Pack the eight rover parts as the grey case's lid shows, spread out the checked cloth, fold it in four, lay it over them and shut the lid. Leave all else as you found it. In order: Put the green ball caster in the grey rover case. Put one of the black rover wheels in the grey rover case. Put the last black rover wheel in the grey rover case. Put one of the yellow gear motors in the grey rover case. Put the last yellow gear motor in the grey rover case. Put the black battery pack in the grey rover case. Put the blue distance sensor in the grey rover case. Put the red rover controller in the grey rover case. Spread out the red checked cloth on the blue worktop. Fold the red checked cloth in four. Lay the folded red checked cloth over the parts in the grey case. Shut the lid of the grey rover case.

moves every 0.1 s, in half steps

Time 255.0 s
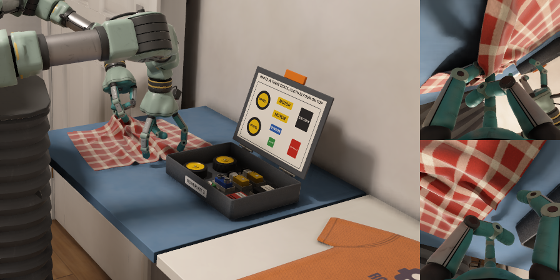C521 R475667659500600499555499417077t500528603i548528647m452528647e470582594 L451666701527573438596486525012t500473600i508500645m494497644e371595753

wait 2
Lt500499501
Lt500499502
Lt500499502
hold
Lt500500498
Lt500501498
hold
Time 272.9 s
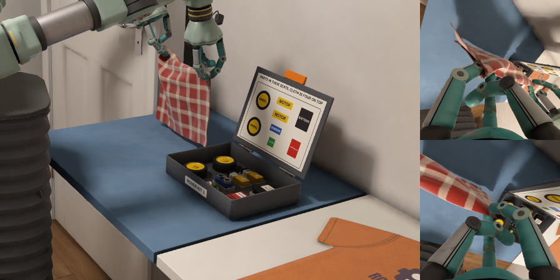C521 R505623674517598511552501415014t500528602i509501645m492501645e460564604 L475621719543588479590460517012t500472600i508499646m494497644e381569748

Rt500499498
hold
Rt500500499 Lt500500501
hold
Rt500500501 Lt500499502
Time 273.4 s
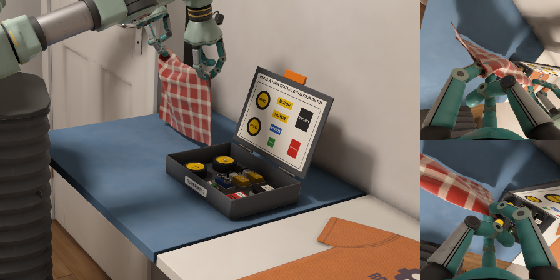C521 R505623674517598511552501415014t500528600i509501645m492501645e460564604 L475621719543588479590460517012t500472600i508499646m494497644e381569748

Lt500499502
Rt500500502
Rt500501502 Lt500500498
Lt500501497
R499500496502500499500t500500498 L499500498502500499500t500501498
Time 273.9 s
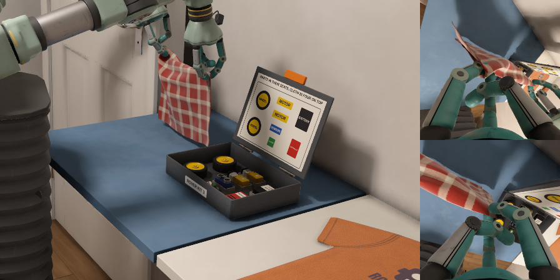C521 R505623674517598511552501415014t500528602i509501645m492501645e460564604 L475621719543588479590460517012t500472600i508499646m494497644e381569748

R507512500504500495500 L505510504506498498500
R510526500504500492500 L505524506509498496500
R496540491506500491500 L493538498508498494500t500500501
R476550478506500491500 L474548485501502492500
R457556465507500492500t500500501 L455556473496504491500t500499502
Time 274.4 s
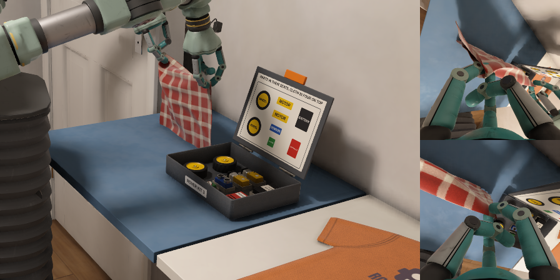C521 R504629673522597514552500415014t500528600i509501645m492501644e463565601 L475627719546587482589457516012t500472600i508499646m494497644e381571749

R443558460507498492500 L444558464491506492500t500499502
R438560456507500492500t500500502 L439560461490506493500
R435562456505500494500 L438562459490506493500t500501498e453540517
R437562455505500494500 L438562459488506491500
R437562455505500494500t500500498 L438564459488506491500
